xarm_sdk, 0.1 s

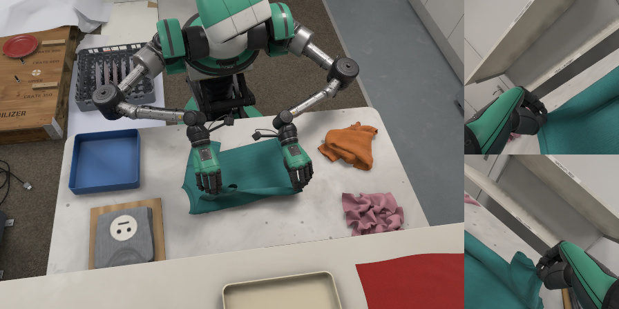R 678 -169 110, 42 2 -91, 91 3 42, 0, tips 15 47 122, 20 58 126, 3 55 125, -12 51 122, -28 53 109. L 709 92 54, 56 2 -83, -83 -3 -56, 0, tips 16 -47 122, 21 -59 126, 4 -54 125, -12 -52 122, -28 -53 109. Base. Camera 1168 -263 1093, -51 15 -85, 25 97 2
right.set_servo_cartesian([678.3, -169.2, 110.4, 155.3, 0.0, 92.0])
right.set_gripper_position(0)
right.move_thumb(15.1, 47.4, 121.5)
right.move_index(20.0, 58.4, 126.0)
right.move_middle(3.2, 54.8, 124.9)
right.move_ring(-12.3, 50.8, 121.7)
right.move_little(-27.7, 52.7, 108.9)
left.set_servo_cartesian([708.6, 92.1, 54.4, -145.7, 0.0, -88.2])
left.set_gripper_position(0)
left.move_thumb(16.0, -46.6, 122.0)
left.move_index(20.7, -59.3, 125.8)
left.move_middle(3.9, -54.3, 124.5)
left.move_ring(-12.3, -51.5, 121.6)
left.move_little(-27.9, -52.7, 109.3)
base.move(0.0, 0.0, 0.0)

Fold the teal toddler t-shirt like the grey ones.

right.set_servo_cartesian([692.7, -167.8, 114.2, 156.2, -0.2, 92.0])
right.move_thumb(18.8, 69.6, 109.4)
right.move_index(19.8, 38.9, 117.8)
right.move_middle(4.5, 48.1, 121.3)
right.move_ring(-12.3, 50.7, 121.7)
right.move_little(-27.7, 52.6, 108.9)
left.set_servo_cartesian([711.1, 91.4, 56.8, -146.3, 0.0, -88.2])
left.move_thumb(18.6, -69.6, 109.9)
left.move_index(19.6, -40.1, 117.7)
left.move_middle(4.7, -48.1, 121.6)
left.move_ring(-12.3, -51.4, 121.6)
left.move_little(-27.8, -52.7, 109.3)
base.move(0.0, -0.1, 0.0)
